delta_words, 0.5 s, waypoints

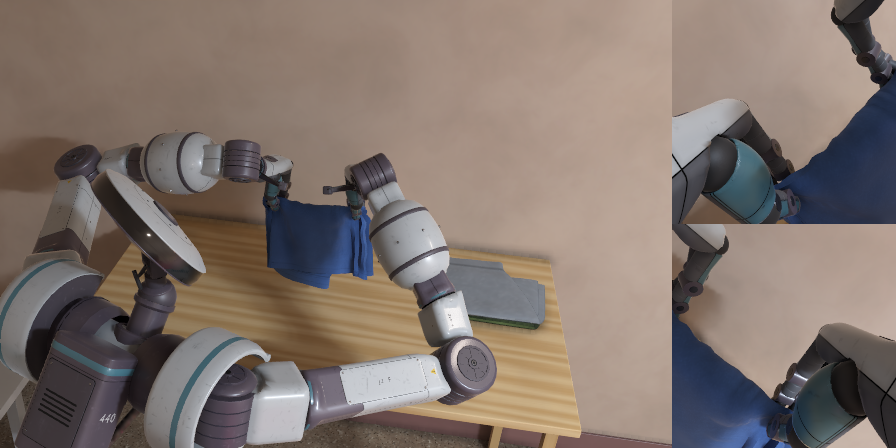R 99 915 1605, 5 95 31, -9 -30 95, 4, tips 23 38 154, 31 62 155, 7 63 155. L -94 917 1631, 3 95 30, -38 29 -88, 3, tips 22 -40 153, 32 -62 155, 5 -63 155. Base. Camera 1224, 3 52 86, 100 -5 0

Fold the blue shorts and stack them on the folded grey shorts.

R right 0 tipaway 0 close 4t502533488i497480491m500489494 L up 1 tipaway 0 close 3t502470489i496520491m501511494 B500498500
